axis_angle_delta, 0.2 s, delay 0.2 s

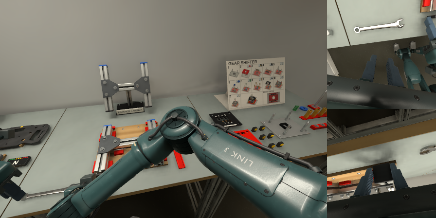R 407 161 882, 71 1 -70, -1 100 0, 39. L 348 335 992, 0 0 -100, -35 -94 0, 24. Base. Camera 115 -16 1382, 79 -15 -59, -18 -98 0

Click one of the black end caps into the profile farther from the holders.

right position: 0.6 0.0 0.0; gripper: 2.9
base: 0.0 0.0 0.0
